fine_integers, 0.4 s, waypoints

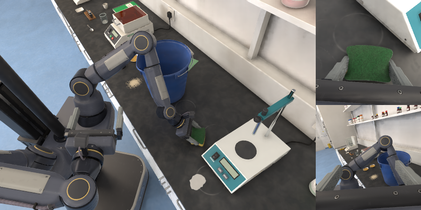R 342 -78 505, -27 96 -7, 96 26 -11, 110. L 598 168 22, 66 0 -75, -1 -100 0, 77. Camera 634 -352 962, -23 56 -79, 96 24 -11
34151,-7822,50538,-11084,-13150,-8971,11000,59773,16753,2248,29385,-99,11097,7730

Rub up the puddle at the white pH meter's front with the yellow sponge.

34152,-7859,50537,-11086,-13155,-8976,11000,54984,12178,1952,29425,-158,10989,7600
